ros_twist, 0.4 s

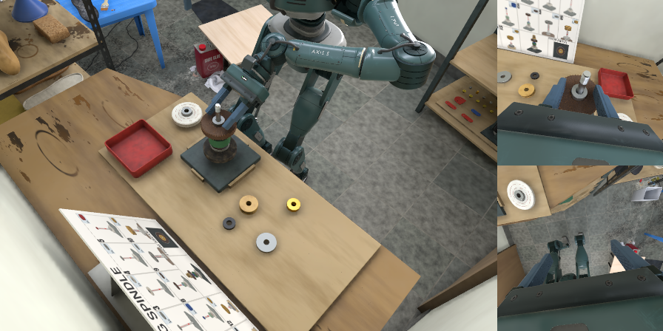R 368 -194 261, 0 0 -100, 0 -100 0, 110. L 561 166 187, 86 -9 -50, -10 -99 0, 52. Base. Camera 975 597 857, -44 -35 -83, -66 75 3

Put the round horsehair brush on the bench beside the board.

right_twist: {linear: {x: 0.000, y: 0.000, z: 0.000}, angular: {x: 0.00, y: 0.00, z: 0.00}}
right_gripper: {position: 0.110}
left_twist: {linear: {x: 0.000, y: 0.000, z: 0.000}, angular: {x: 0.00, y: 0.00, z: 0.00}}
left_gripper: {position: 0.023}
cmd_vel: {linear: {x: 0.000, y: 0.000}, angular: {z: 0.000}}
